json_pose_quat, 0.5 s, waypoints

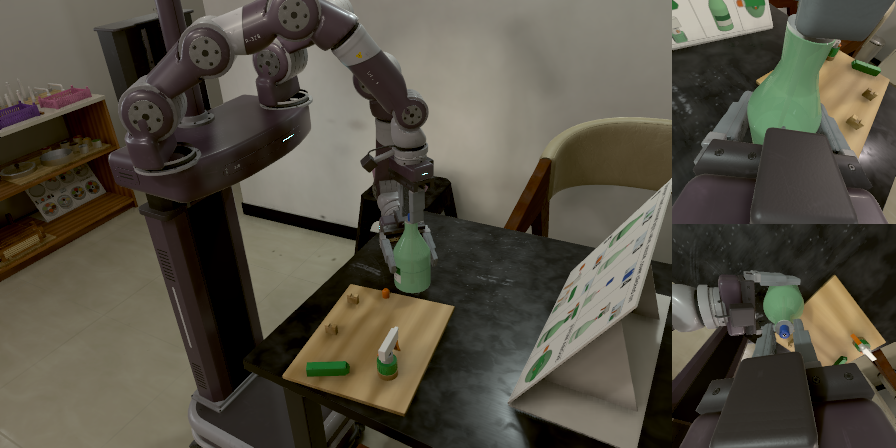R 448 84 931, 0 0 -100, 86 -51 0, 27. L 453 74 815, 63 -68 -37, -73 -68 1, 82. Base. Camera 909 -806 1488, -52 70 -49, 83 55 -10
{"right": {"position": [0.448, 0.084, 0.931], "rotation": [0.001, 0.868, 0.497, -0.003], "gripper": 0.027}, "left": {"position": [0.453, 0.074, 0.815], "rotation": [0.228, 0.760, -0.328, 0.513], "gripper": 0.082}, "base": [0.000, 0.000, 0.000]}

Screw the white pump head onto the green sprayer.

{"right": {"position": [0.458, 0.051, 0.959], "rotation": [0.001, 0.849, 0.529, -0.004], "gripper": 0.030}, "left": {"rotation": [0.229, 0.760, -0.327, 0.513], "gripper": 0.072}}
